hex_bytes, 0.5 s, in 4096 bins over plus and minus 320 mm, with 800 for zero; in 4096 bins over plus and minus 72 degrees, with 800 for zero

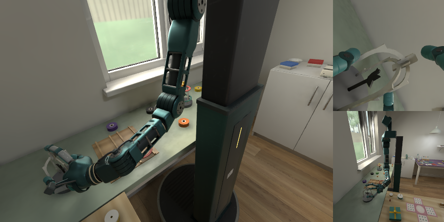R -393 383 330, -91 0 41, 36 -49 79, 98, tips 0 -56 152, 54 31 152, -46 27 153. Base. Camera 481, -4 53 84, 100 8 0

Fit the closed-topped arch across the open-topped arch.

7ED7F48008008008006FC800800800800800800800800800800800800
